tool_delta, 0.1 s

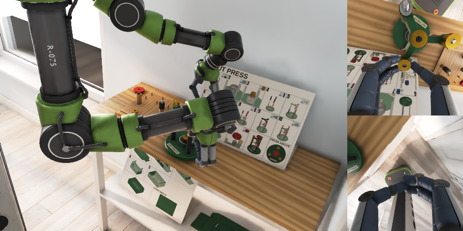R 118 594 676, 0 100 1, 26 0 -97, 0, tips 0 -4 128, 12 4 130, -12 5 130. L 147 568 991, 0 100 0, -88 0 48, 20, tips 0 19 146, 12 -19 147, -12 -18 147. Base. Camera 770, 4 55 84, 100 -7 0

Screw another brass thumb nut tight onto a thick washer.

R500500500t500500500i500500499m500499500 L500499500500499535485t500494497i500505498m500504499 B500500500
